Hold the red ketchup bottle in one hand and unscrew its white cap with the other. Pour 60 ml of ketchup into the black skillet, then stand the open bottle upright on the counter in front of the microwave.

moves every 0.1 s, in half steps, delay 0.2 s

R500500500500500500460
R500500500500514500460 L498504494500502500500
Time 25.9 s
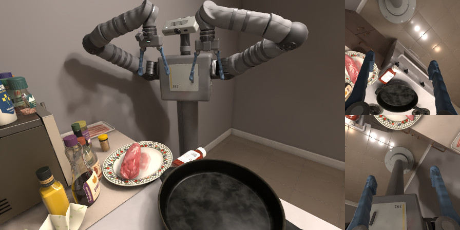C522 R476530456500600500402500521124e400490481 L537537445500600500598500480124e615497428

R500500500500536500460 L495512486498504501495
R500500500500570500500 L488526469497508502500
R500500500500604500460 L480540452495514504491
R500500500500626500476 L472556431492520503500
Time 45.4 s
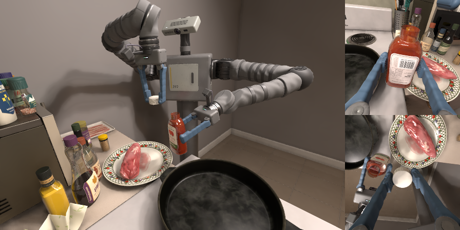C522 R481544393500600500412500548040e432489460 L499572378419526447446505584064e632538430

R589600500500512500500 L590500378493468493500
R594602501500514500500 L591502377493468493500
R594604501499514498500 L591500377493468493500
R591606496499512498500 L591500377493468493500
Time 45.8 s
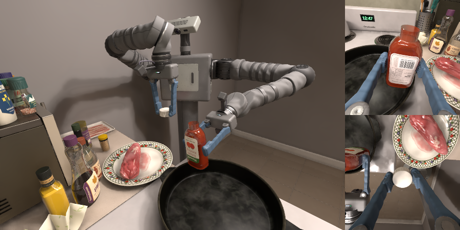C522 R492557392499600500416499554040e437496455 L514572358431526433433511573064e635537432

R582608490499510498500 L588500379493470493500
R567612484 L584500387491472491500
R553612481 L576500400490474490500
R535610484 L558498423488480487500
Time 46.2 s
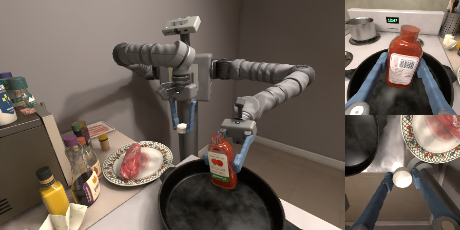C522 R506574392500600501420499560040e446506449 L528572338444526421422516560064e634537432

R520606490 L540498446488486484500
R509598496 L524498468488492479500
R503586498 L513498483486496478500
R500570500 L504498495487498475500
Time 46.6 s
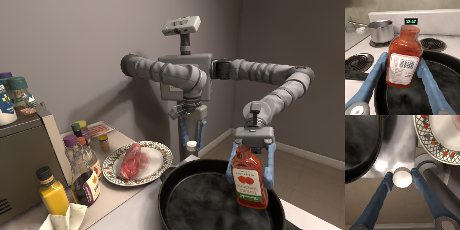C522 R514592389500600501420499561040e453517445 L539572324456524413417525549064e632538430

R500554500 L502498499487498475500
R500536500 L500498500487500475500
R500522500 L500496500487500475500
R500510500 L503498500487500475500
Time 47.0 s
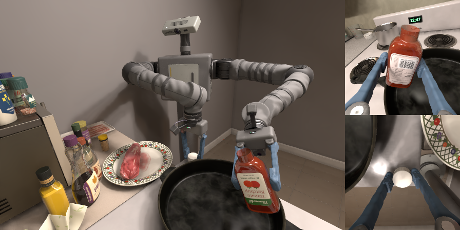C522 R514605389500600500421500561040e453525444 L540572322461523411420539545064e630537429

R500504500500500500518 L501498502485500476500
L502498499485500476500
L500498500487500475500
L502498499487500475500
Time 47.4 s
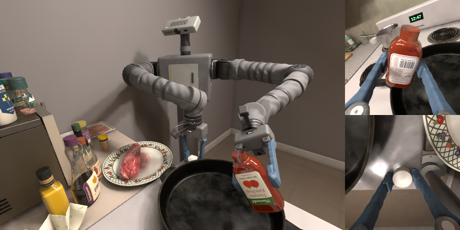C522 R514607389500600500420500561040e454526444 L541572322464522409426553541064e629536428

R500498500 L500496500487500475500
R500484500 L502496499487500475500
R500458503e494482502 L502496499487500475500
R492412506 L502498499487500475500
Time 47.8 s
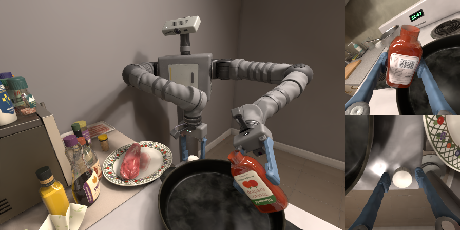C522 R514608389500600500420500561058e453526444 L541572322467519408435566537064e628535427

R484368512 L502498499487500475500
R471328521498500501500 L500498500487500475500
R461304531 L501496502487500475500
R446292541494500502500 L501496502487500475500
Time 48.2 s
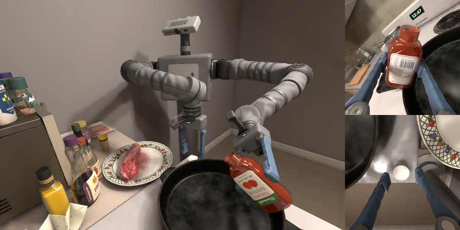C522 R513596389500600500420500561058e451520445 L541572321470517406445577532064e627535426

R432288549490500503500 L500496500486500473500
R418286557484500505500 L500496500484500475500
R411286562482500506500 L500498500485500476500
R410292563480500507500 L500498500486500478500
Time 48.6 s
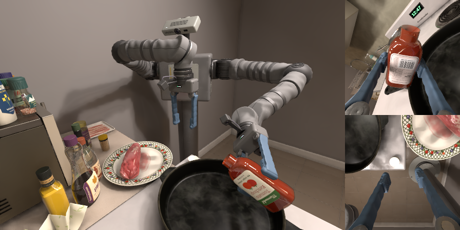C522 R505564395499600496420502561058e442499452 L541571321472514405457586526064e626534426

R416304561483500507500e447394600 L500498500489500478500
R430338550485500506500 L500496500491500484500
R448380538489502505500 L500498500495500489500
R469430522
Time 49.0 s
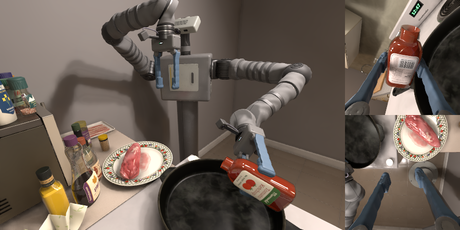C522 R491530405496599485420506560058e431479468 L541571321473510404469593518064e625534425

L500498500498500497500
hold
L500498500
R498500501
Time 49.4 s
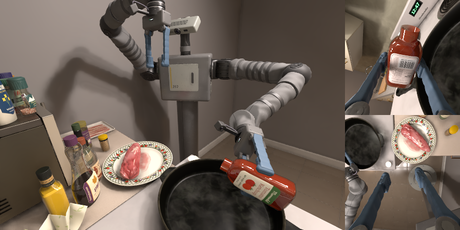C522 R484514409494598480421508560058e428471476 L541571321474509404473595516064e624534425

hold
hold
hold
L500498500493500487500
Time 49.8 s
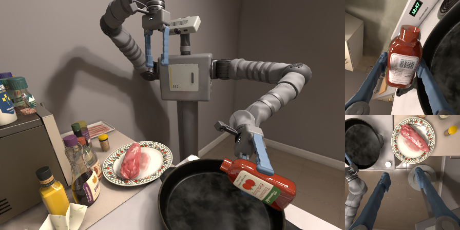C522 R484514409494598480421508560058e428471477 L541571321474509404473595516064e624534425

L500496500488500477500e491490494
L500496500482500468500
L500496500481500464500
L503498500481500464500
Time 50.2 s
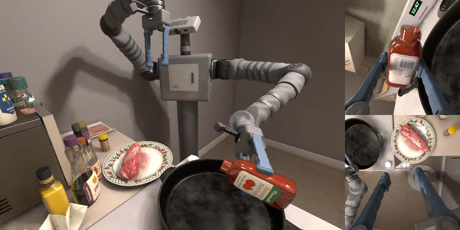C522 R484514409494598480421507560058e428471477 L541571321474508404478597513064e624534424

L500496500481500464500
L500496500481500464500
L498496501481500467500
L500496500485500476500
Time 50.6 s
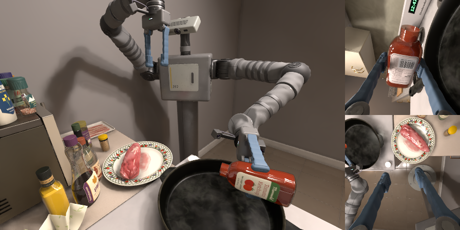C522 R484514409494598480421507560058e428471477 L541571321475502403498600503064e622533423

hold
hold
hold
hold
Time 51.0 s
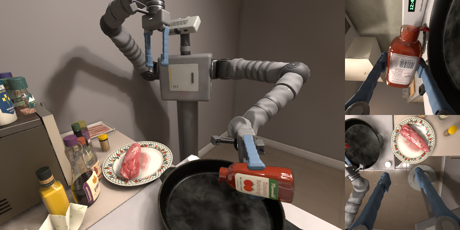C522 R484514409494598480421507560058e428471477 L541570321475498403513599494064e621533423

hold
hold
hold
hold
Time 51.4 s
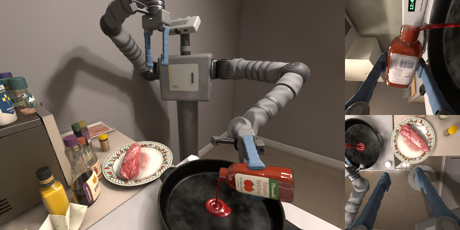C522 R484514409494598480421507560058e428471477 L541570321475498403514599494064e621533423

hold
hold
hold
hold
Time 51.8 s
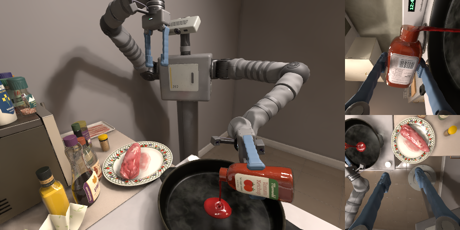C522 R484514409494598480421507560058e428471477 L541570321475498403514599494064e621533423

hold
hold
hold
hold
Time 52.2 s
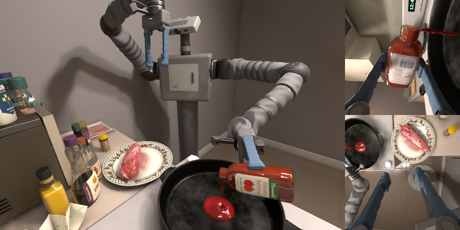C522 R484514409494598480421507560058e428471477 L541570321475498403514599494064e621533423

hold
L500500500502500503500
L500500500512500521500
L500502500524500544500
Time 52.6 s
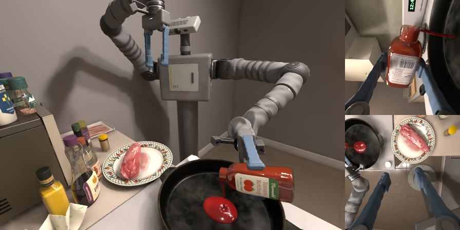C522 R484514409494598480421507560058e428471477 L541570321475498403514599494064e621533423

L500504500536500567500
L498506501545500583500e522504514
L498506501547500589500e526504516
L498504501547500589500e526504516
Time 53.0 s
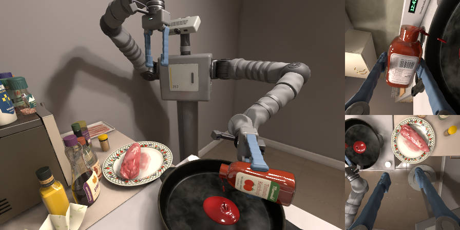C522 R484514409494598480421507560058e428471477 L541571321475504403494600505064e623533424

L497504502543500580500
L497502502538500569500
L497502502529500553500
L498502501521500539500
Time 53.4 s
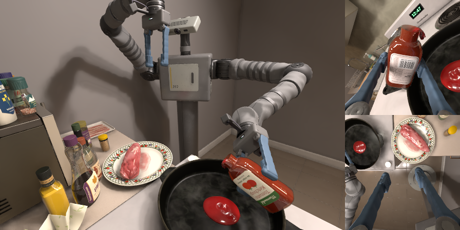C522 R484514409494598480421508560058e428471477 L541572321470516406448580530064e627534426

L501500502512500523500
hold
hold
hold
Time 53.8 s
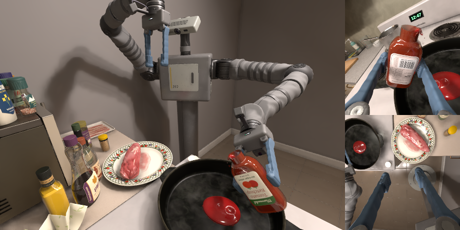C522 R484514409494598480421508560058e428471477 L541572322465521408430559540064e629535428

hold
L500500500500500500500
hold
hold
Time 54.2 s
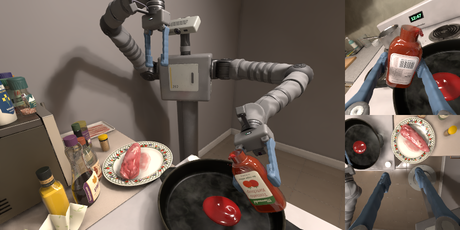C522 R484514409494598480421507560058e428471477 L541572322465521409429558540064e629536428

hold
hold
hold
hold
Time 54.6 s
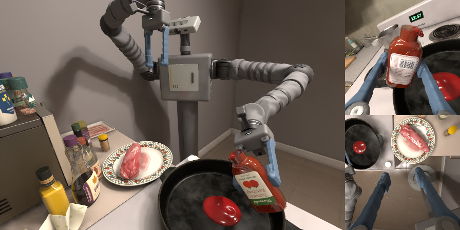C522 R484514409494598480421507560058e428471477 L541572322465521409429557541064e629536428

hold
hold
L495498504501500504500
L491498509504500509500
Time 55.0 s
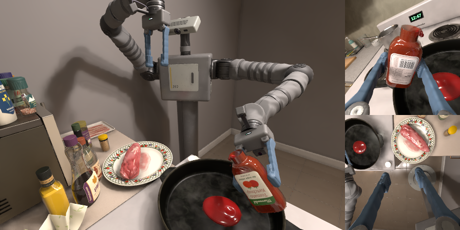C522 R484514409494598480421507560058e428471477 L541572322465521409429557540064e629536428

L481500518510500517500
L474500526513500525500
L466500535517500534500
L460500541521500539500
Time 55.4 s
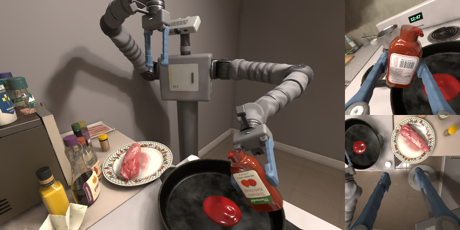C522 R484514409494598480421507560058e428471477 L540572323464521409426553542064e629536428

L457500543523500542500
L456500544523500542500
L455500547522502541500
L450500551521502539500
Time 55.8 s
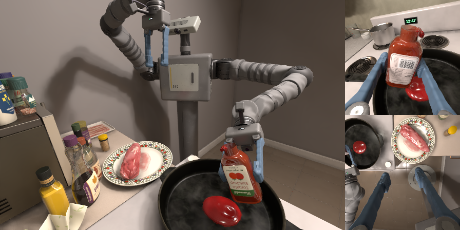C522 R484514409494598480421507560058e428471477 L534572329460524412418532546064e630538428

L443500561518506532500
L430498570513508525500
L418498584508514514500
L406498595503516508500e475508483
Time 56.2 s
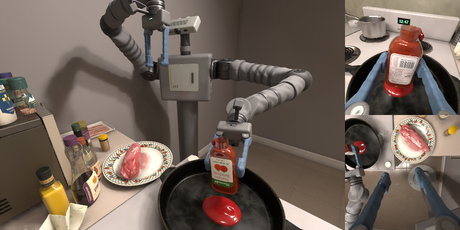C522 R484514409494598480421507560058e428471477 L526573337453525415414508550064e630541429

L400500604502518503500
L399500605501520502500
L397500607500520500500
L399500605500520500500
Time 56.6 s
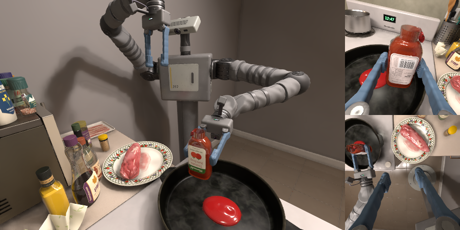C522 R484514409494598480421507560058e428471477 L511573352445524420417500556064e626543426

L397498607500520500500
L398498608500520500500
L398498608500520500500e431512469
L398498608500520500500e423512469
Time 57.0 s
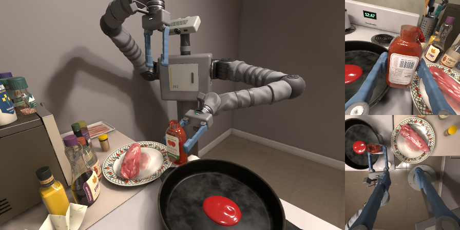C522 R484514409494598480421507560058e428471477 L495573369437525426424500565064e619545422

L397500607501522502500e417514471
L397500607501522502500e411518473
L398500608500520500500e406518476
L398498608500520500500e399518479
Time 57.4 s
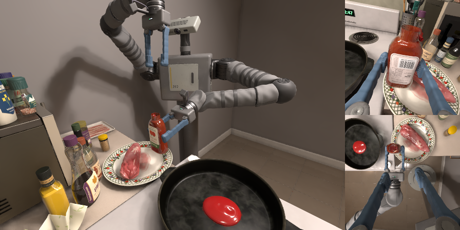C522 R484514409494598480421507560058e428471477 L478572386429525434432500573064e606548417

L398498608500520500500e395518485
L398498608500520500500e393518489
L398498608500520500500e389516494
L398498608500520500500e388516499
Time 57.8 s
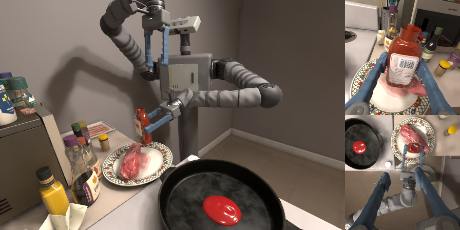C522 R484514409494598480421507560058e428471477 L461573404422525442440500580064e590551413

L400500607501520502500e387514505
L400500607501520502500
L400500607500520500500
L398500608500520500500
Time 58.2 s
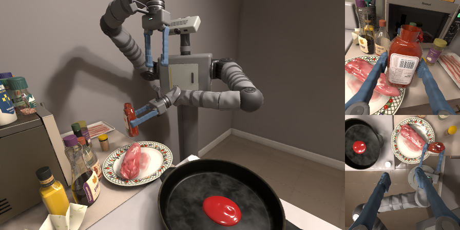C522 R484514409494598480421507560058e428471477 L444572421416525451449500586064e572554413

L400502604500520500500
L404506596500518500500
L409518576500516500500
L414534552500512500500
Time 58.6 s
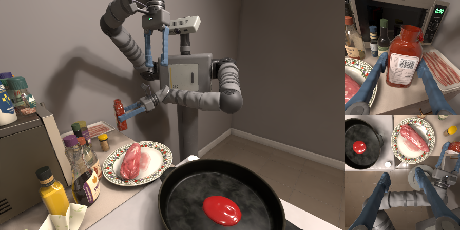C522 R484514409494598480421507560058e428471477 L428573438412525460459500591064e554555416

L422550522
L431564500
L445568488500502500500
L459564485
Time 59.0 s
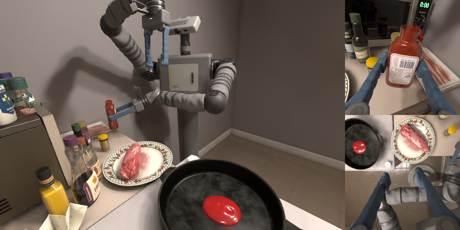C522 R484514409494598480421507560058e428471477 L413577449409525467466500594064e540557421

L473558487
L483548490
L490534493
L495522496
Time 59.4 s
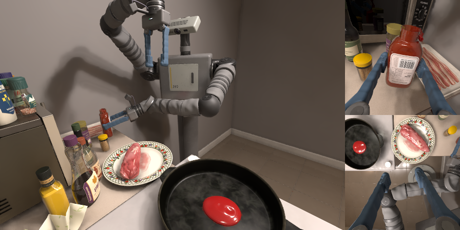C522 R484514409494598480421507560058e428471477 L405588447409525468467500594064e536562425

L498512497
hold
hold
hold
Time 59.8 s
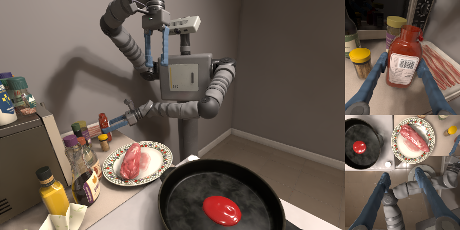C522 R484514409494598480421507560058e428471477 L404593446409525468466500594064e535565426

hold
L501502502
L501506502
L500510500
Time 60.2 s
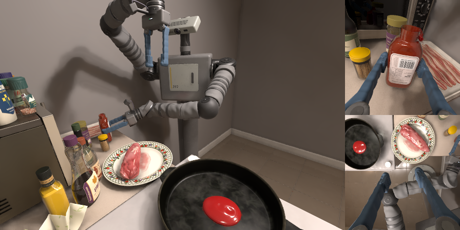C522 R484514409494598480421507560058e428471477 L404593446409525468466500594064e535565426

L500512500
L500512500
L500500500500500500523
hold
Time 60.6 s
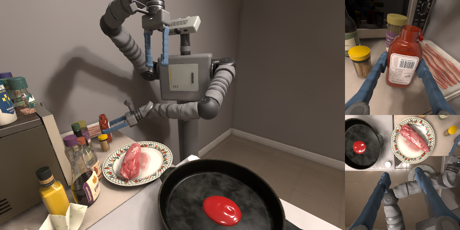C522 R484514409494598480421507560058e428471477 L404594446409524468467500594064e535566426

hold
hold
hold
hold
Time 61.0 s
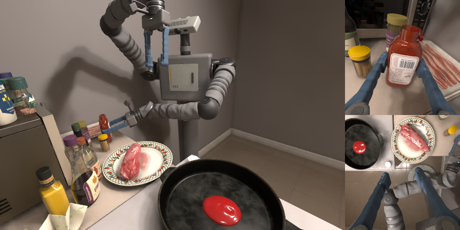C522 R484514409494598480421507560058e428471477 L404594446409524468467500594065e535566426

L501500502
L510498503
L520494508
L541488515
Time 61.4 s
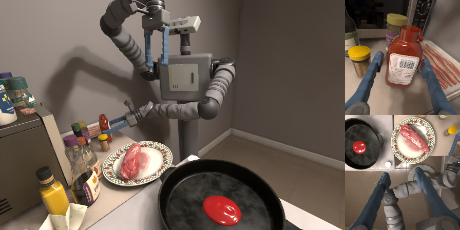C522 R484514409494598480421507560058e428471477 L404594446409524468467500594087e535566426

L558480522
L573470526
L580456529
L581442530
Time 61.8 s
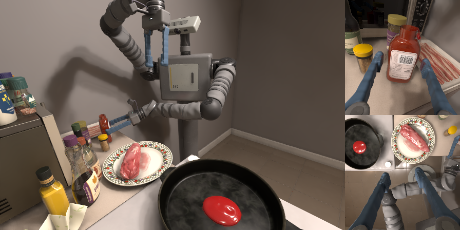C522 R484514409494598480421508560058e428471477 L409592448409525468467500594087e539566425

L578432530
L565438525
L547450518
L527470510
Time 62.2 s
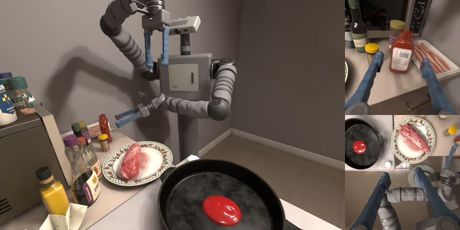C522 R484514409494598480421508560058e428471477 L422584453409525468467500594087e546565421

hold
hold
hold
hold
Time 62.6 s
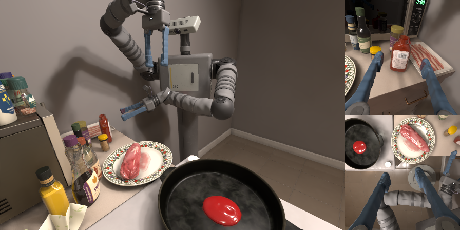C522 R484514409494598480421508560058e428471477 L428578455409525468467500594087e549564420

hold
hold
hold
hold
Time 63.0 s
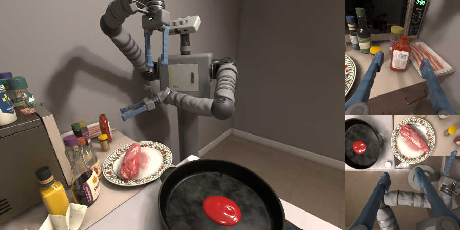C522 R484514409494598480421507560058e428471477 L428578455409524468467500594087e549564420

hold
hold
hold
hold
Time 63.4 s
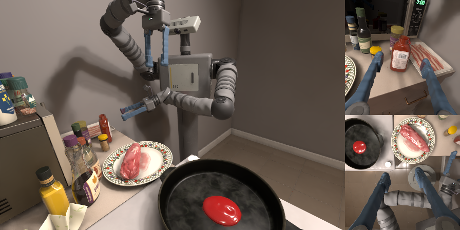C522 R484514409494598480421507560058e428471477 L428578455409524468467500594087e549564420

hold
hold
hold
hold
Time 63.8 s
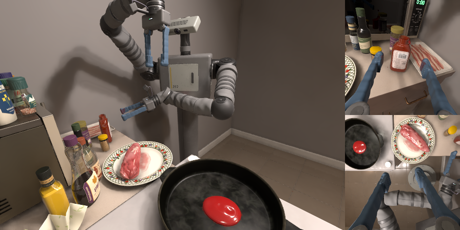C522 R484514409494598480421507560058e428471477 L428578455409524468467500594087e549564420

hold
hold
hold
hold
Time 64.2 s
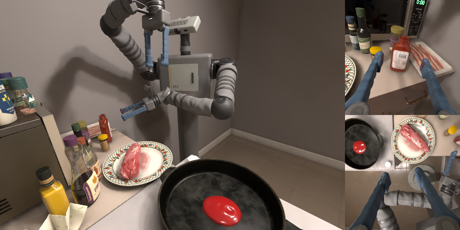C522 R484514409494598480421507560058e428471477 L428578455409524468467500594087e549564420

done
